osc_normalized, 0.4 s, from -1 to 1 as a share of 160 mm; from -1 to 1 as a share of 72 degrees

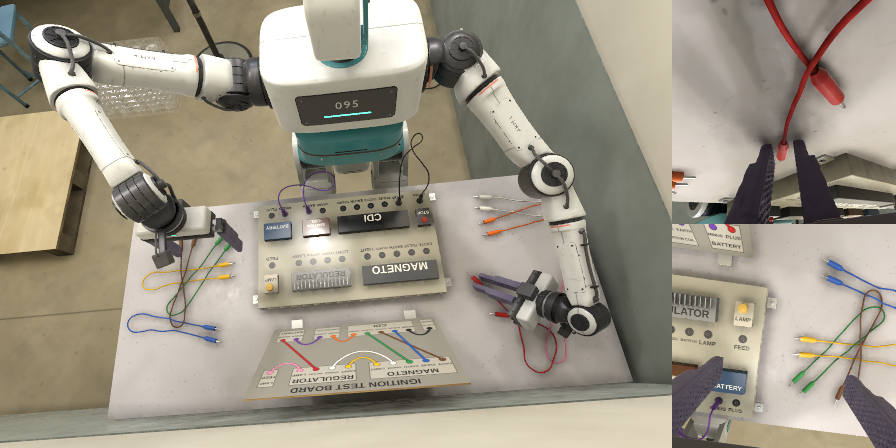R 383 -333 259, 0 0 -100, 0 -100 0, 128. L 461 311 18, -48 -55 -69, 76 -65 0, 21. Base. Camera 653 -1 1017, -37 -6 -93, 6 99 -9

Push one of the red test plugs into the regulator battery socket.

[0.000, 0.000, 0.000, 0.000, 0.000, 0.000, -1.00, -0.004, 0.004, -0.002, -0.001, 0.001, -0.002, 0.99, 0.000, 0.000, 0.000]
